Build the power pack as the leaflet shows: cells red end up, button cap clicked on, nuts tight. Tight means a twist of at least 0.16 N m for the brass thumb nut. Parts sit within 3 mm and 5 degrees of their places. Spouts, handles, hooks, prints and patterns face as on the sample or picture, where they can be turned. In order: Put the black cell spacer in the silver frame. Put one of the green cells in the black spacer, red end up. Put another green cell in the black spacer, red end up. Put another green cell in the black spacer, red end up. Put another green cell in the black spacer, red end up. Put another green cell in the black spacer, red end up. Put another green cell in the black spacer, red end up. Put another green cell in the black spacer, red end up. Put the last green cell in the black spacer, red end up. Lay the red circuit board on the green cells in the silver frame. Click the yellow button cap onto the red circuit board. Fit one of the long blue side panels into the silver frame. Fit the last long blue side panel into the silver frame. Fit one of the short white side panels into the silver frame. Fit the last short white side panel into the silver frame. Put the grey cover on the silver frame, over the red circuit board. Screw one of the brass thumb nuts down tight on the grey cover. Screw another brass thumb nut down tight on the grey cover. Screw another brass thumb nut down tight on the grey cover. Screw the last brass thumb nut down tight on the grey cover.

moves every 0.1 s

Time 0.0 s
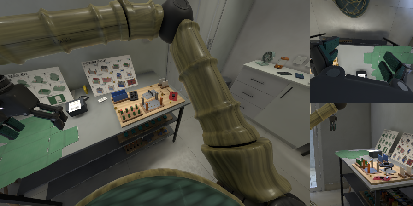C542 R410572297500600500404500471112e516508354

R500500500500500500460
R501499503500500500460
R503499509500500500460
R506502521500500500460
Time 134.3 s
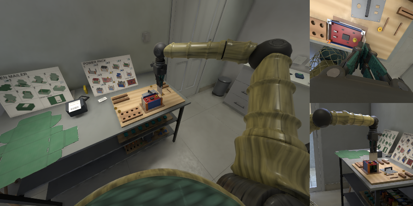C542 R508605416500600500587500550002e612534358

R500505498
R500503500
R499502500
hold
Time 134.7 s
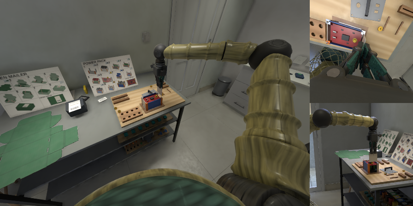C542 R508606416500600500587500549002e612534357

hold
hold
R500502500
R499506500499500501500
R499508500
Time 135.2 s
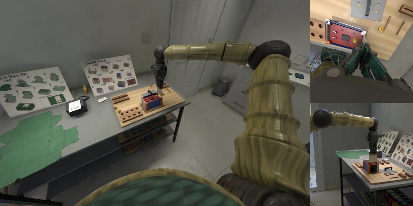C542 R508608416499600499587501549002e612535358

R500507500
R500505500
R499503500
R499502500
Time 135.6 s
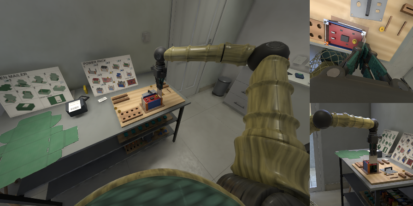C542 R508610416499600499587501549002e612536358

hold
R500501499
R499501499
hold
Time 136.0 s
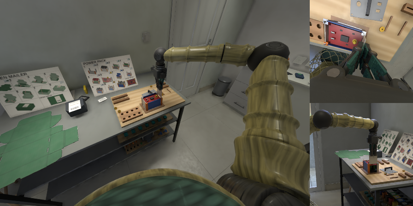C542 R508611416499600499587501549002e612536358

hold
hold
R500507500
R500515500
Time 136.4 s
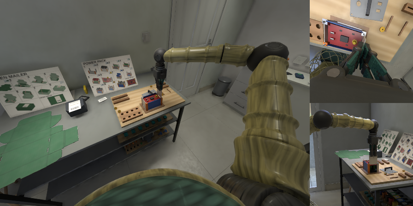C542 R508613416499600499587501549002e612537359

R500522500
R500526500
R500528500
R499527499
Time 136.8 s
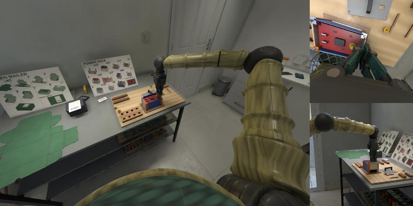C542 R508624416499600499587501549002e612541360

R499520500
R500513500
hold
hold
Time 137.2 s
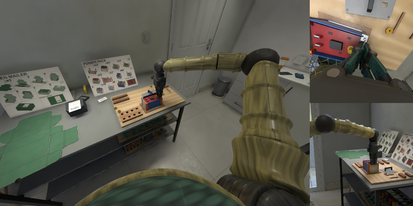C542 R508629416499600499587501549002e611543361

hold
R499500499500500500510
R499500499501500500503
hold
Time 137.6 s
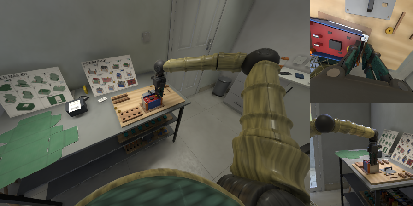C542 R508629416499600500587501549011e611543361

R500500500
R500500500
hold
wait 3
R500495500
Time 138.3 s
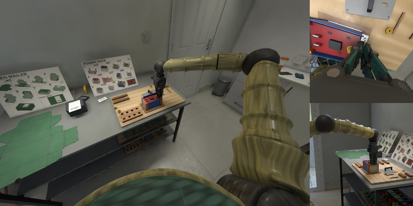C542 R508629416499600500587501549008e612543361

R500490500e500500500
R499484499
R498480500500500500522
R495480506500499500500
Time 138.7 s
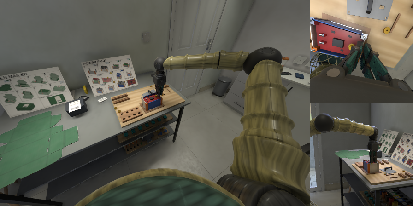C542 R508623416499600500587501549008e612541360

R490484514500497500500
R483492525500496499500
R477498533500495499500
R474506537500494500500
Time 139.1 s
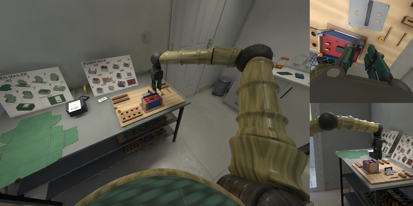C542 R502619426500600499584501554030e602540364

R474512538500494500500
R476519535501495500500
R479525530501496500500
R485527522501497500500
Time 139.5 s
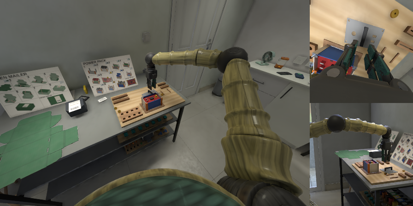C542 R492626441500600499580501560030e586545371

R491524513501498500500
R496518505e496514504
R499511502e501508501
R500505500e501502500
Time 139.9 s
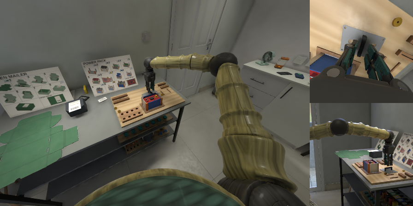C542 R489634445500600499579500561030e582550374

hold
hold
hold
R500506500
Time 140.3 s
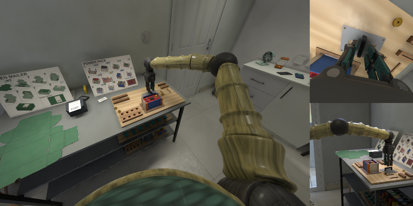C542 R489635445500600500579500561030e582550374

R500512500
R499515500
R499512500
R500507499
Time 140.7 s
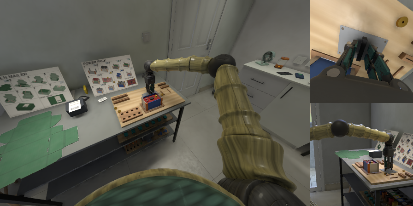C542 R489640445500600500579500561030e582553374

R500502499
hold
R499499500500500500470
hold
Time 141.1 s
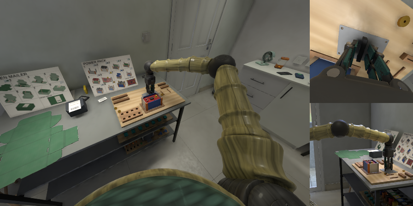C542 R489641445500600500579500561028e582553374

hold
R500500499
hold
hold
hold
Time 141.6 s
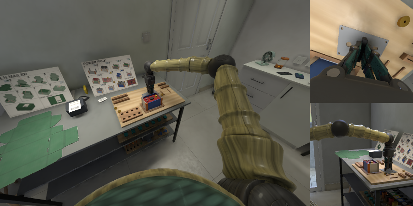C542 R489641445500600500579500561012e582553374

hold
R500495500
R500488500
R500473499500497500500
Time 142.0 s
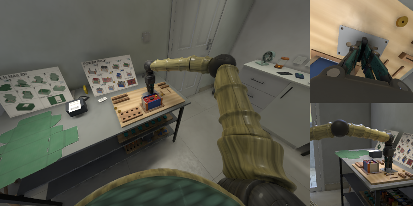C543 R489639445500600500579500561012e582552374

R500462496500494500500
R500458494500489500500
R501462493500484500500
R501469493500482500500
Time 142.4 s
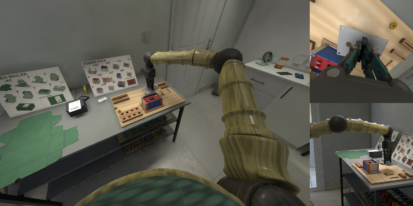C542 R490622443500600500568500573012e585545372

R500476491500481500500
R500482491500481500500
R500485491500481500500
R501488491499481500500
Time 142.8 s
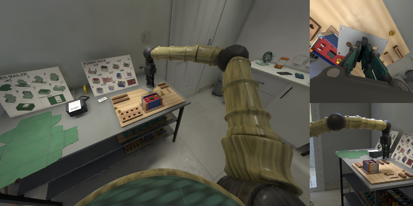C542 R490614439499600501545500589012e588542370

R501489492499480500500
R501490492500481500500
R500491491500481500500
R500492491500481500500e505502499
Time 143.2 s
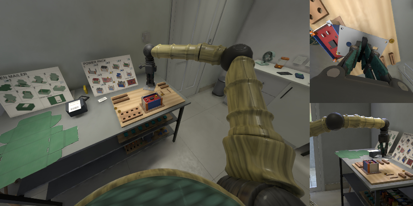C542 R490610435499600500517500599012e590541369

R500493492500481500500e505502499
R501495492500481499500e505502499
R501495491500481499500
R501496491500481500500
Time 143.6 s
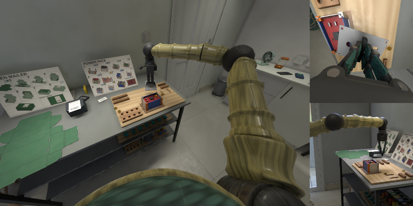C542 R491608432500600500488500599012e593542369

R500496491500481500500
R500497491499481500500
R500497492499481500500
R501498492500481500500
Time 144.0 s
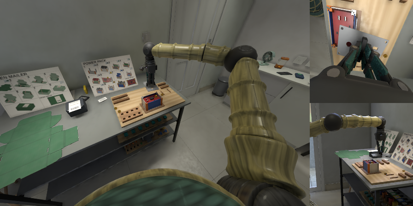C542 R491606428500600500461500592012e595542368

R501498491500481500500
R501498491500481500500
R501499492500481500500
R500500492500481500500
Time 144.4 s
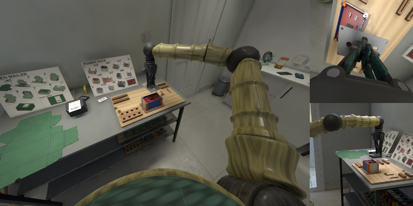C542 R492606425499600500436500577012e597542367

R500500491500481500500
R501500491500481500500
R501500491500481500500
R501501492499481500500
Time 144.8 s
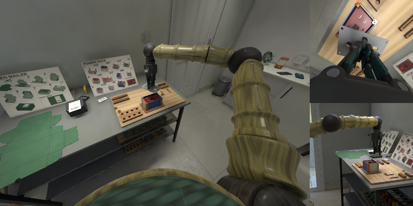C542 R492606421499600500417499555012e599543367

R500501492499481500500
R500501491500481500500
R500501491500481500500e506506499
R501502491500481500500e505508500
